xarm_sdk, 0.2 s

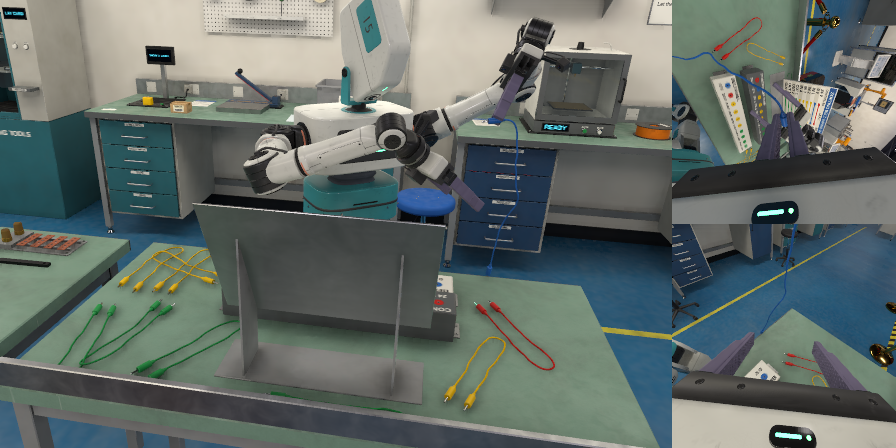R 517 37 299, 2 77 -64, 100 -2 0, 109. L 493 136 472, 33 -65 -68, 71 -30 64, 13. Base. Camera 1451 -747 725, -82 41 -39, 43 90 3
right.set_servo_cartesian([516.6, 37.3, 299.3, 179.9, -50.0, 88.8])
right.set_gripper_position(721)
left.set_servo_cartesian([493.1, 136.3, 471.8, 136.9, 21.2, 48.1])
left.set_gripper_position(83)
base.move(0.0, 0.0, 0.0)

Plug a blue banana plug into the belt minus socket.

right.set_servo_cartesian([516.5, 37.3, 299.4, 179.8, -50.1, 88.8])
left.set_servo_cartesian([492.9, 135.3, 485.8, 136.8, 21.2, 48.1])
left.set_gripper_position(0)
